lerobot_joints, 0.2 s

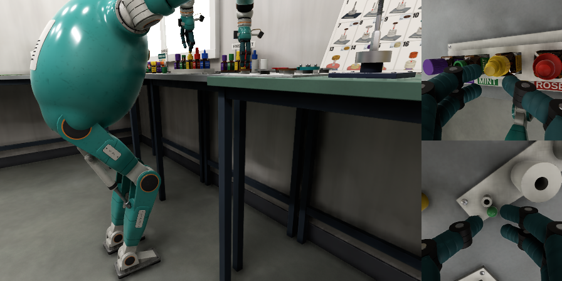R joints 137 76 -107 101 111 -77 169, 525 -245 904, 0 0 -100, -53 -85 0, 17, tips 0 -18 146, 12 17 147, -12 17 147. L joints 150 26 -88 103 -70 104 3, 385 -16 986, 29 44 -85, -9 -87 -49, 20, tips 0 20 145, 12 -18 146, -12 -18 147. Torso joints 370. Base. Camera -270 -1100 883, 56 78 -28, 81 -58 -2
{"right_j1.pos": 136.7, "right_j2.pos": 75.5, "right_j3.pos": -107.0, "right_j4.pos": 100.8, "right_j5.pos": 110.7, "right_j6.pos": -77.0, "right_j7.pos": 169.4, "right_grip.pos": 14, "right_thumb_x.pos": 0.0, "right_thumb_y.pos": -17.8, "right_thumb_z.pos": 145.6, "right_index_x.pos": 11.5, "right_index_y.pos": 16.6, "right_index_z.pos": 146.8, "right_middle_x.pos": -11.5, "right_middle_y.pos": 16.6, "right_middle_z.pos": 146.6, "left_j1.pos": 150.3, "left_j2.pos": 26.4, "left_j3.pos": -88.4, "left_j4.pos": 103.2, "left_j5.pos": -70.5, "left_j6.pos": 104.1, "left_j7.pos": 3.0, "left_grip.pos": 16, "left_thumb_x.pos": 0.0, "left_thumb_y.pos": 19.6, "left_thumb_z.pos": 145.5, "left_index_x.pos": 11.5, "left_index_y.pos": -18.1, "left_index_z.pos": 146.4, "left_middle_x.pos": -11.5, "left_middle_y.pos": -18.0, "left_middle_z.pos": 146.7, "t1.pos": 370.4, "forward.pos": 0.0, "left.pos": 0.0, "turn_left.pos": 0.0}

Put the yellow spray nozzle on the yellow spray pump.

{"right_j1.pos": 136.8, "right_j2.pos": 75.6, "right_j3.pos": -107.0, "right_j4.pos": 100.8, "right_j5.pos": 110.7, "right_j6.pos": -77.0, "right_j7.pos": 169.3, "right_grip.pos": 14, "right_thumb_x.pos": 0.0, "right_thumb_y.pos": -17.9, "right_thumb_z.pos": 145.9, "right_index_x.pos": 11.5, "right_index_y.pos": 16.8, "right_index_z.pos": 146.7, "right_middle_x.pos": -11.5, "right_middle_y.pos": 16.8, "right_middle_z.pos": 146.6, "left_j1.pos": 150.3, "left_j2.pos": 26.5, "left_j3.pos": -88.3, "left_j4.pos": 103.3, "left_j5.pos": -70.4, "left_j6.pos": 104.0, "left_j7.pos": 3.0, "left_grip.pos": 17, "left_thumb_x.pos": 0.0, "left_thumb_y.pos": 20.1, "left_thumb_z.pos": 145.7, "left_index_x.pos": 11.5, "left_index_y.pos": -18.3, "left_index_z.pos": 146.5, "left_middle_x.pos": -11.5, "left_middle_y.pos": -18.9, "left_middle_z.pos": 146.5, "t1.pos": 370.3, "forward.pos": 0.0, "left.pos": 0.0, "turn_left.pos": 0.0}
